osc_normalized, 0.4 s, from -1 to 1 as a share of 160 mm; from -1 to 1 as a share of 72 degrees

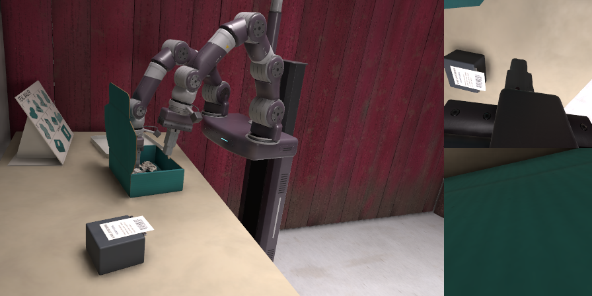R 477 -52 46, 0 0 -100, 0 -100 0, 50. L 465 246 210, 21 -1 -98, -98 1 -21, 0. Base. Camera 859 1165 551, -51 -80 -30, -86 50 11

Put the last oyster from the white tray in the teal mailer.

[0.002, -0.004, 0.004, 0.000, 0.000, 0.000, -0.39, 0.027, -0.009, 0.000, 0.000, 0.000, 0.000, 1.00, 0.000, 0.000, 0.000]
